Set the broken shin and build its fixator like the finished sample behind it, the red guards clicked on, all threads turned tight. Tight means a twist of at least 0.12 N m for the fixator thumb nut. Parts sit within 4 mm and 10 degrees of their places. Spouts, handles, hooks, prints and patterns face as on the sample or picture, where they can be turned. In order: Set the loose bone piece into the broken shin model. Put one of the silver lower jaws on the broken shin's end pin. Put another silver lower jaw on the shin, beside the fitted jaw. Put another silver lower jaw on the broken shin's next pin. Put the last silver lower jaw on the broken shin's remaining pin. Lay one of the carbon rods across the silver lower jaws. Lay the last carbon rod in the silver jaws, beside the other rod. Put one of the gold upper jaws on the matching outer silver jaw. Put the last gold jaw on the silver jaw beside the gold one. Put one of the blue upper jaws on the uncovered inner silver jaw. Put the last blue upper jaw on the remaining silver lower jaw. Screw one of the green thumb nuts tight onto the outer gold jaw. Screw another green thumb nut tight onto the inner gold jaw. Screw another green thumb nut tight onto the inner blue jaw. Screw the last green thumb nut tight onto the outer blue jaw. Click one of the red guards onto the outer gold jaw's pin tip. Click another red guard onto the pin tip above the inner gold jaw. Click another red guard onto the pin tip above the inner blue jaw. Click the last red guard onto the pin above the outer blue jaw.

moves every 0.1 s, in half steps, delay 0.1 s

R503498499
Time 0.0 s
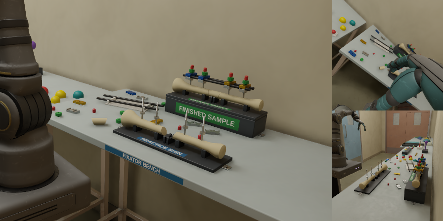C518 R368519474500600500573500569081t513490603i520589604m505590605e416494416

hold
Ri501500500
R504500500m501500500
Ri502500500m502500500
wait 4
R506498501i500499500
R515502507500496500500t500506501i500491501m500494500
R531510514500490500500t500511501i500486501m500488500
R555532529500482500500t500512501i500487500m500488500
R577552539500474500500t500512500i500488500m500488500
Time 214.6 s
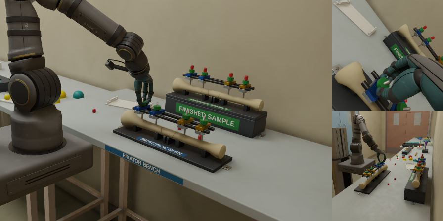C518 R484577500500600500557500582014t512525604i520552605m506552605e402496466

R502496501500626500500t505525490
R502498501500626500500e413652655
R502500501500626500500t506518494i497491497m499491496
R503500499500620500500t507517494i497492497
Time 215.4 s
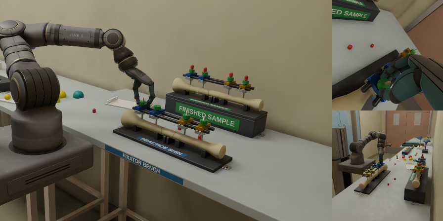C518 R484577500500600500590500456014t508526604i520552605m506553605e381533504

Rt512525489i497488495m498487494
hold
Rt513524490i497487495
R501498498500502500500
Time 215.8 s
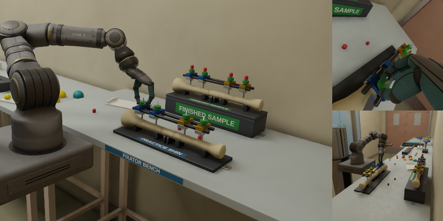C518 R484577500500600500587500450013t508526603i520552605m505552605e382533504

hold
hold
R501500498t511519493i498490497m500491496
Rt504507499i499497499m500497499
Rt500499500i500501500m500501500
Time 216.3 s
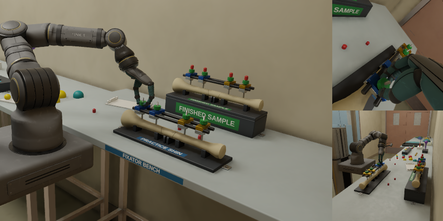C518 R484577500500600500586500450014t508526604i520552605m505552605e382533504

Rt500499500i500501500
Rt501498500i500502500m500501500
R503496499t501498500i500502500m500502500
R503484499t502494500i500506500m500506500
R504468500t502498500i500502500m500502500
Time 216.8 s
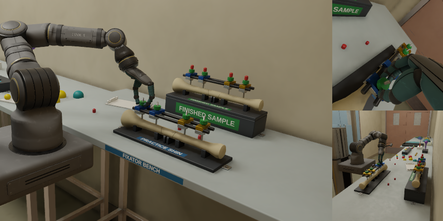C518 R484577500500600499586500449019t508523604i520555605m505555605e382533504

R516454500502496501500t503499500
R533448499502490501500
R564466499500478500500t503501501
R590492498500468500500
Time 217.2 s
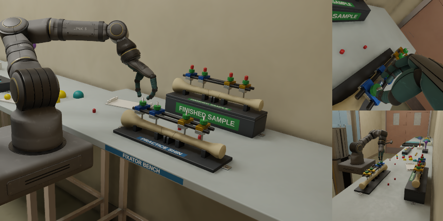C518 R486570500500600500587500451024t511521604i520557605m505557605e384530504

R607522497500464500500
R613538496501462498500
R611552497501462498500
R609560498501462498500m501501500
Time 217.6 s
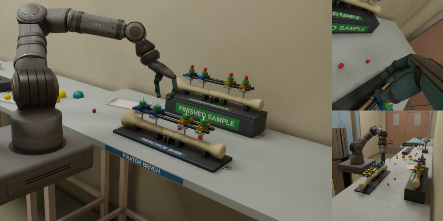C518 R503571500499600500596501470023t512521605i520557605m505557605e400518503

R603568499501464498500e619470476
R597572498501466498500
R587578499501470498500
R575578499501474498500
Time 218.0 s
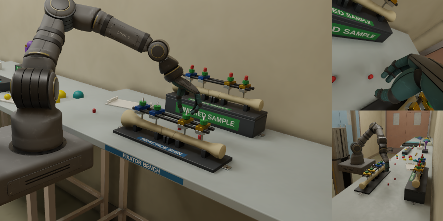C518 R522583500499600499600501493023t512521605i520557605m506558605e422512500

R551568501501482498500e575512484
R528552500501490498500e544516496
R511530502e520512502
Re508506502
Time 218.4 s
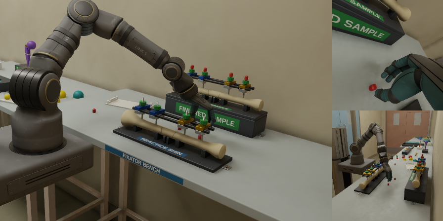C518 R533595500500600499600500505023t512521605i520557605m506558605e436514497

hold
hold
hold
R498508499502498501500e502504501
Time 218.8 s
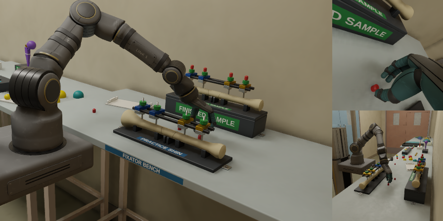C518 R533597500500600500600500506023t512521605i520557605m506558605e437515498

R499516497e505506503
R499524497500498500500e507510504
R501524498t500504500i500497500m500498500e508510507
R500524500t500506500i500495500m500495500e506512509
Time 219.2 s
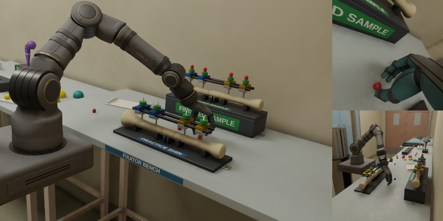C518 R533600500500600500600500507023t512522605i520557605m506558605e438516498

R500520500t500506500i500495500e506510509
R500514500t500506500i500495500m500495500e504508505
Rt500505500i500495500m500495500
Rt500505500i500495500m500495500
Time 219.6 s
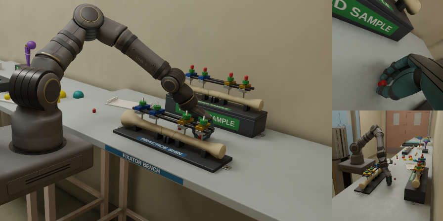C518 R533603500500600500600500507011t513528605i520551605m506552605e439518499

Rt500507499i500494500m500495500
Rt500502499i500500499
Rt500507498i499497499m499499499
Rt501511496i499495498m499497498
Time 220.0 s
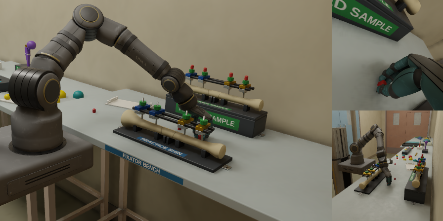C518 R533603500500600500600500507007t513529605i520549606m506548606e439518499

R500500500t501515495i499494498m499496497
R501486498t501513496e491502506
R500466496i498493497e483500509
R498440476500496500500m500495498e481482493
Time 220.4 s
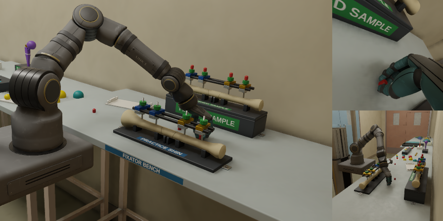C518 R533602500500600500600500507004t512531604i521548606m505548605e439518500

R495420450500492500500t502511496e481460470
R493410426500488500500
R492408413500486500500
R489410407500484500500
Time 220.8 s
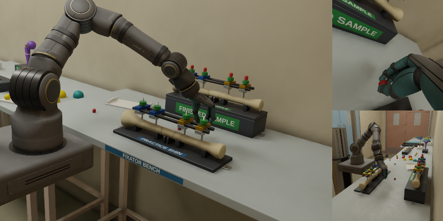C518 R532588490500600500599500512004t512531604i520548605m505548605e435512496

R489412402500484500500
R489420402499484502500
R490432405499484502500
R492458425499488502500
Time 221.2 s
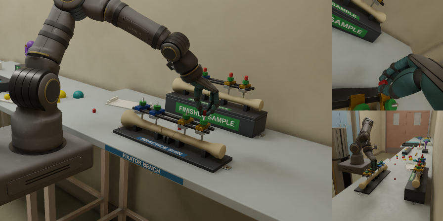C518 R530572473500600500597500522004t512531604i520548605m505548605e433503483

R494482448500492500500
R498498476500496500500
hold
hold
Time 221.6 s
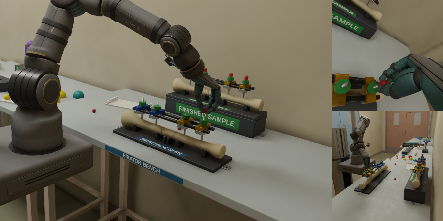C518 R529569464500600500596500527004t512531604i520548605m505548605e433500476

hold
R502506501
R500510500e505506510
R500514500e507508516
R499514502e509510520
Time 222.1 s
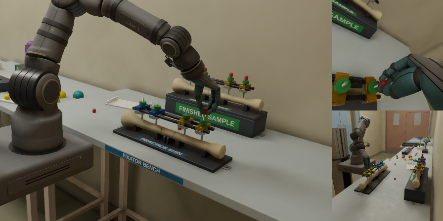C518 R529570464500600500596500527004t512531604i520548605m505548605e434500477

R502514501e509510520
R502514501e510512518
Re507508511
hold
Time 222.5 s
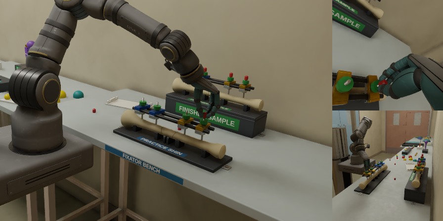C518 R529572464500600500596500527004t512531604i520548605m505548605e435502480

hold
hold
R500502500t502506498i499497499m500498499
R500504500t500499500i500499500m500499500
Ri500501500m500501500
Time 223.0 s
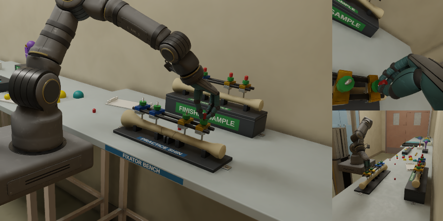C518 R529573464500600500596500527005t512531605i520548605m505548605e435502481

Rt500499500i500502500m500502500
R500500500t500498500i500502500m500503500
R502496501t500497500i500503500m500503500
R503482499t500494500i500506500m500506500
